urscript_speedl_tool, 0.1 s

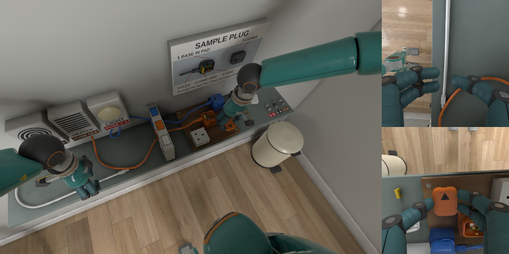R 171 583 339, -1 100 0, -91 -1 -41, 34, tips 0 -26 144, 12 25 146, -12 25 146. L -273 593 130, 0 100 -1, -43 1 90, 15, tips 0 17 130, 12 -16 131, -12 -15 131. Base. Camera 633, 4 88 48, 100 -5 0

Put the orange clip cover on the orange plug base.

speedl(in_tool([0.015, 0.016, -0.040, 0.00, 0.00, 0.70]), a=5) # right
rq_move(216) # right
set_thumb([0.000, 0.000, 0.000]) # right
set_index([0.000, 0.000, 0.000]) # right
set_middle([0.000, 0.000, 0.000]) # right
speedl(in_tool([0.000, 0.000, 0.000, 0.00, 0.00, 0.00]), a=5) # left
rq_move(223) # left
set_thumb([0.000, 0.000, 0.000]) # left
set_index([0.000, 0.000, 0.000]) # left
set_middle([0.000, 0.000, 0.000]) # left
set_base([0.000, 0.000, 0.00])
